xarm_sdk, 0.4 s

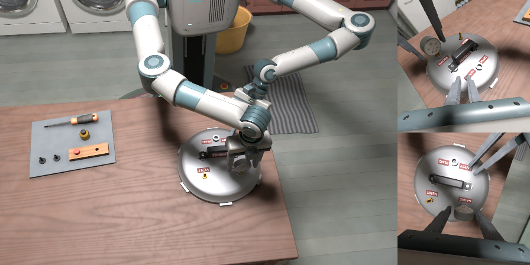R 752 -22 102, 0 0 -100, 4 100 0, 76. L 614 0 59, 42 -44 -79, -73 -69 0, 18. Base. Camera 1210 -301 1109, -52 14 -85, 22 97 3
right.set_servo_cartesian([751.5, -21.6, 101.6, 179.8, 0.0, 177.9])
right.set_gripper_position(506)
left.set_servo_cartesian([614.3, -0.3, 58.8, -180.0, -37.6, -46.7])
left.set_gripper_position(116)
base.move(0.0, 0.0, 0.0)

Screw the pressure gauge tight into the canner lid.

right.set_servo_cartesian([751.9, -21.1, 101.8, 179.9, 0.0, 178.1])
right.set_gripper_position(240)
left.set_servo_cartesian([614.3, 0.0, 53.2, -179.9, -37.0, -46.7])
left.set_gripper_position(117)
base.move(0.1, 0.0, 0.0)
